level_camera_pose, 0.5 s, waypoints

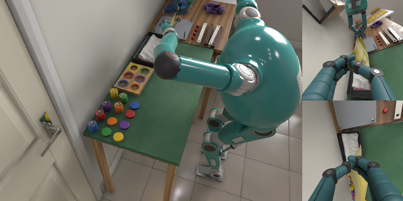R 162 751 1317, -39 92 4, 83 38 -40, 0, tips 0 -1 144, 12 -4 144, -12 2 147. L 93 728 1135, 0 33 94, 78 59 -21, 0, tips 0 -2 140, 12 -2 145, -12 -3 146. Base. Camera 1009, 1 76 65, 100 -1 0
R540688579461592504583538460000t500500500i500500500m500500500 L523682534500533594578559479000t500500500i500500500m500500500 B500500500

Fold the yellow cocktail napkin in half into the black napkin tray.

R545685583468594510589534469000t500529479i500481487m500474484 L529685535508558581590531469000t500479485i500521488m500522486
